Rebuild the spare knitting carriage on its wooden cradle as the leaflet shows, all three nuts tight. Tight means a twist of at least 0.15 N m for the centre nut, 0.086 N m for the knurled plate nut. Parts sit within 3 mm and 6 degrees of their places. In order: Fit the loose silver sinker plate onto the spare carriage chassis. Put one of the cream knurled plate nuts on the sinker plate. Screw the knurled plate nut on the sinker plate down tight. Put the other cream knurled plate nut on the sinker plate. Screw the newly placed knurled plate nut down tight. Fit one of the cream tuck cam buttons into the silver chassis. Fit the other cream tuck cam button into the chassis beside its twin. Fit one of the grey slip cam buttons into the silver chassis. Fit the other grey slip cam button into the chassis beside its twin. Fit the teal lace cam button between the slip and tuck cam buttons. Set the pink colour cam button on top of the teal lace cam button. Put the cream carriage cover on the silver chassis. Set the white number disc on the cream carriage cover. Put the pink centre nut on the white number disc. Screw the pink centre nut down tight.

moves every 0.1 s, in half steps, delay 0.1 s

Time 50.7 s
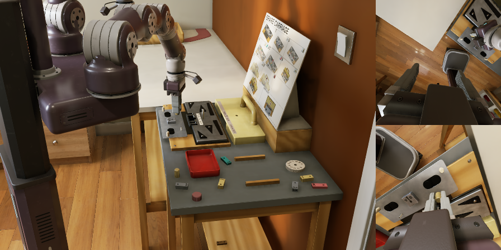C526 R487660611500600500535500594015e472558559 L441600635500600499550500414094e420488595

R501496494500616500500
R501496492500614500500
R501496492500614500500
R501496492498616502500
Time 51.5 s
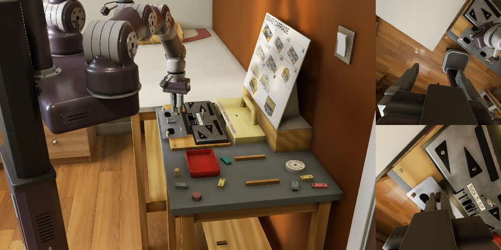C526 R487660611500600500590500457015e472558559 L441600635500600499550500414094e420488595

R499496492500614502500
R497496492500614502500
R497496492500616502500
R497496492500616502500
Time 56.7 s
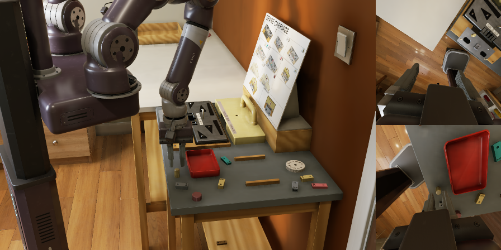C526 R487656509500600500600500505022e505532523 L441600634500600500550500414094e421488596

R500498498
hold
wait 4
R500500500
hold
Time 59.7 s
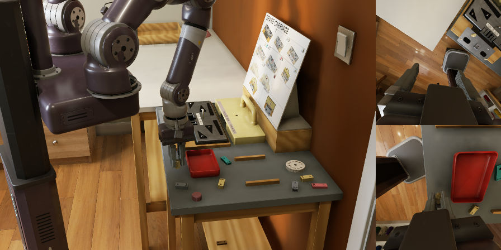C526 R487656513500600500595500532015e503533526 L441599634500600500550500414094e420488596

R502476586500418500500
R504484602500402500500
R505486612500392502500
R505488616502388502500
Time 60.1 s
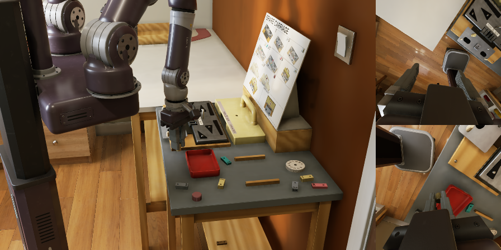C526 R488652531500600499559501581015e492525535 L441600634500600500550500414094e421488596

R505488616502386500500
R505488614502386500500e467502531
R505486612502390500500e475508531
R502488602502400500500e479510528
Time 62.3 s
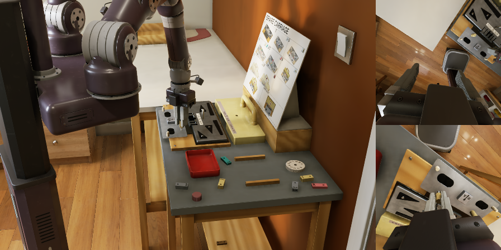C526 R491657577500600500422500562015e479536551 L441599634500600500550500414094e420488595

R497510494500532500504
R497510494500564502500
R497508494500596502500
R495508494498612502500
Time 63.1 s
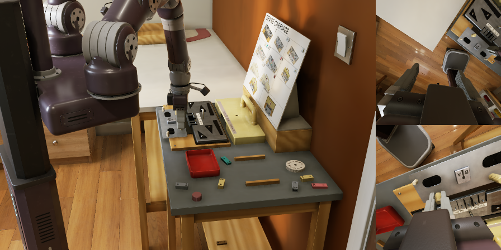C526 R491659577500600500516500599015e479537551 L441600635500600499550500414094e420488595

R498496496500614502500
R498498498500614500500
R498498498500614500500
R498498498500614500500
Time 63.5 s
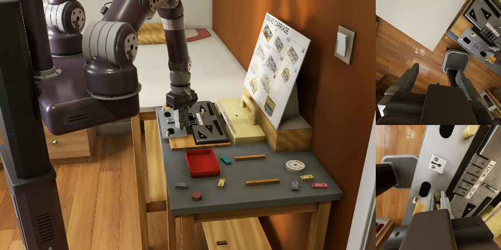C526 R491659577500600500584500555015e479537551 L441599634500600500550500414094e420488595

R498498498502614502500
R498498498502614502500
R498498498500614502500
R498498500500614500500
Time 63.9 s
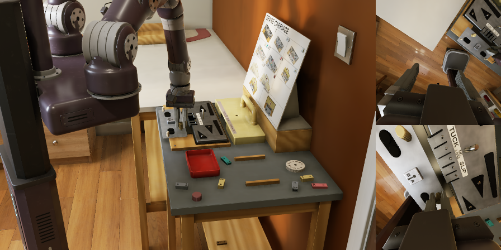C526 R491659577500600500597500475015e479537551 L441600634500600499550500414094e420488595

R498500500500616500500
R500498500502614502500
R500498498502614502500
R500498498500614500500
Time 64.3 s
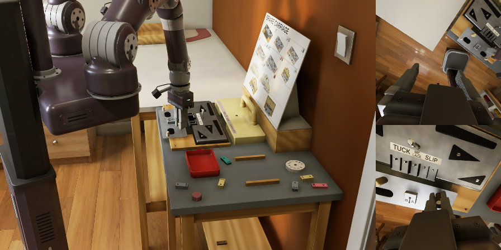C526 R491659577500600500547500412015e479537551 L441600634500600500550500414094e420488595

R500498498500614500500
R500498498502614500500
R500498498502614500500
R500500498500614500500
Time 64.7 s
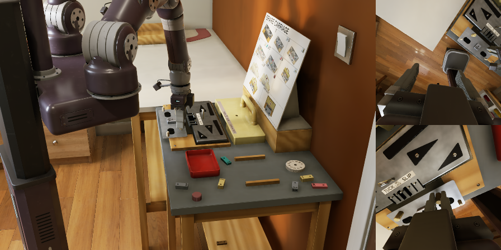C526 R491659577500600500467500406015e479537551 L441600634500600499550500414094e420488595

R500500498500614500500
R500498498500614500500
R500498498502612500500
R500498498502592500500
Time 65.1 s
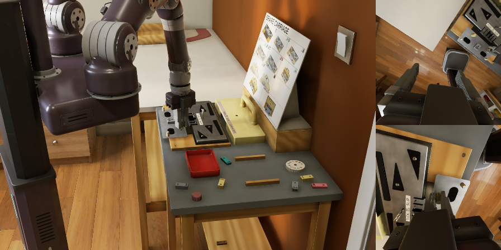C526 R491659577500600499408500461015e479538551 L441600634500600499550500414094e420488595

R500498498500566500500
R500498498500536500500
hold
hold
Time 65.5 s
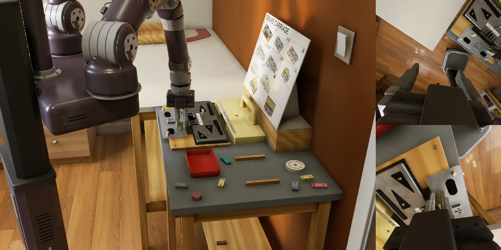C526 R491659577500600500401500510015e479538551 L441600634500600500550500414094e420488595

hold
R500498498500500500510
R500498498500500500507
hold
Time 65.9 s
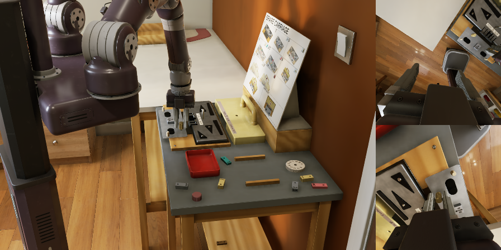C526 R491659577500600500401500511025e479538551 L441600634500600499550500414094e420488595

hold
R500498496500492500500
R500498496500480500500
R500500498500452500500
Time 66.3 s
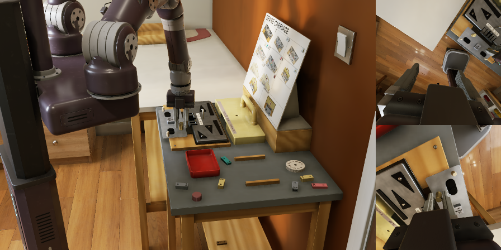C526 R491659577500600500400500507022e479538551 L441600634500600499550500414094e420488595

R498500498500418500500
R498498498500394500500
R498498498502388500500
R500498498500386500500
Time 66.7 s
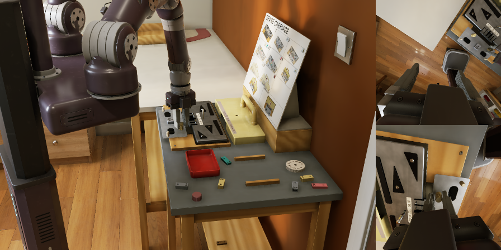C526 R491659577500600500414500449022e479538551 L441600634500600499550500414094e420488595

R500498496500386500500
R500498498500386500500
R498500498500386500500
R498500496500386500500
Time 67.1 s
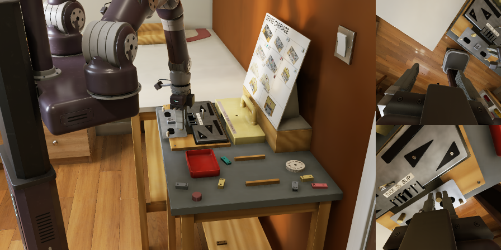C526 R491659578500600500480500402022e479538551 L441600634500600499550500414094e420488595

R500498496500386500500
R500498498500384500500
R500498498500384500500e503498506 Le500498502
R500498498500386500500
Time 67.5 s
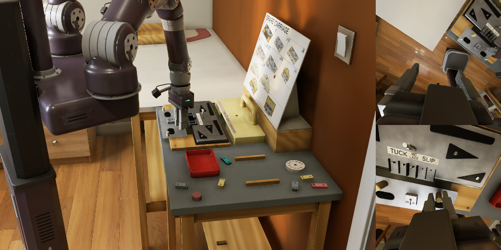C526 R491659577500600500567500426022e479538551 L441600634500600499550500414094e420488595

R500498498500386498500
R500500496500386498500
R500498496500386500500
R500498498500386500500
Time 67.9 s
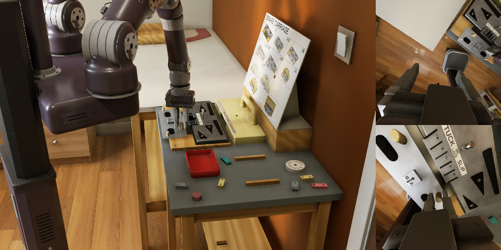C526 R491659577500600499599500488022e479538551 L441600634500600499550500414094e420488595

R500498498500384500500
R500498498500386500500
R500498498500386500500
R498498498500386500500
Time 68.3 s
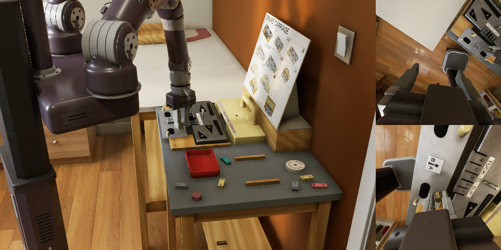C526 R491659577500600499576501566022e479538551 L441600634500600499550500414094e420488595

R498498498502386500500
R500498498502386500500
R500498496500386498500
R500498498500386498500
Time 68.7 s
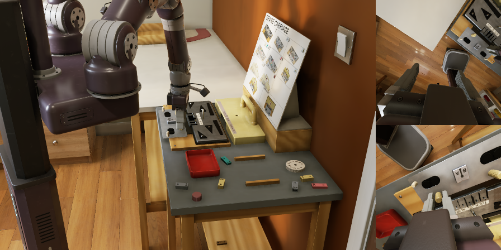C526 R491659577500600500503500600022e479538551 L441600634500600499550500414094e420488595

R500498498500386500500
R500498498500398500500
R500498498500420500500
R500498498500448500500
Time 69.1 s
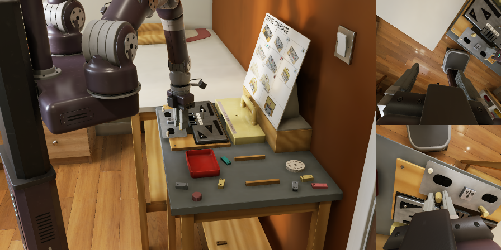C526 R491659577500600499433500574022e479538551 L441600634500600499550500414094e420488595

hold
R500498498502494500500
hold
hold
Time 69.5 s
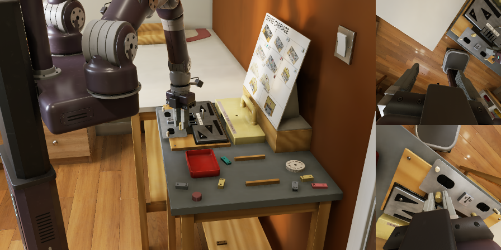C526 R491659577500600500421500562022e479538551 L441600634500600499550500414094e420488595

hold
R498498498500502500489
hold
R500498498500500500500
R500498498500500500494
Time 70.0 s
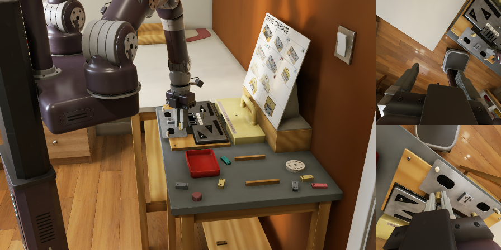C526 R491659577500600500422500562016e479538551 L441600634500600500550500414094e420488595

R500498498500508500500
R500498498500520500500
R500498498500548500500
R500500498500582500500
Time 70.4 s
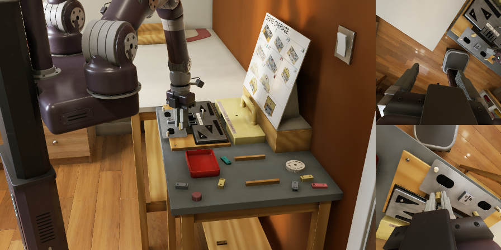C526 R491659577500600500426500567015e479538551 L441600634500600499550500414094e420488595

R500500498500604500500
R500500498500612500500
R500500498500614500500
R500500498500616500500
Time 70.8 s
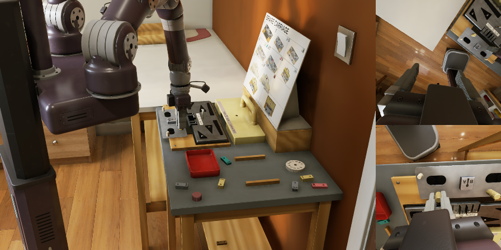C526 R491659577500600500485500599015e479538551 L441600634500600500550500414094e420488595

R500500498500614500500
R500500498500614500500
R498500498500614500500
R498500498500614500500
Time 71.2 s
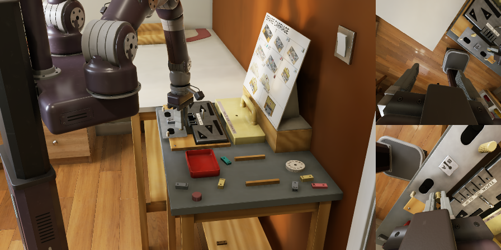C526 R491659577500600500563500578015e479538551 L441600634500600499550500414094e420488595

R500500498502614502500
R500500498502616502500
R500500498500616500500
R500500498500614500500
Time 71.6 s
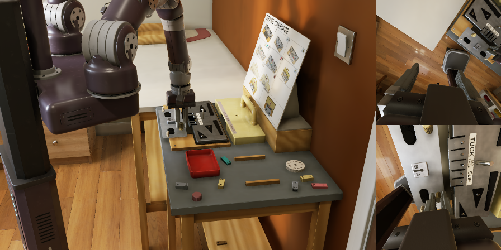C526 R491659577500600500600500506015e479538551 L441600634500600499550500414094e420488595

R498500498500614500500
R498500498502614500500e503498506 Le500500500
R498500498502614500500
R498500498500616502500
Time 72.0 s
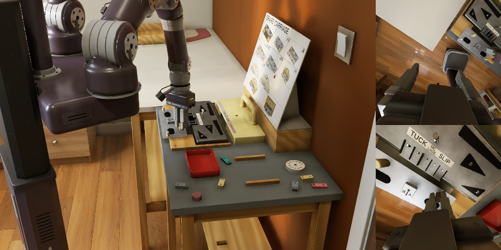C526 R491659577500600500572499431015e479538551 L441600634500600500550500414094e420488595

R498500498500614502500
R500500498502614500500
R500500498502616500500
R498500498502616500500
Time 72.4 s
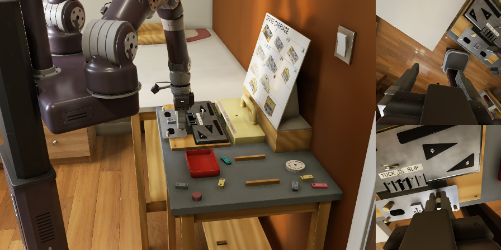C526 R491659577500600499498499400015e479538551 L441600634500600499550500414094e420488595

R498500498502614500500
R498500498502614502500
R498500498500614502500
R498500498500614500500
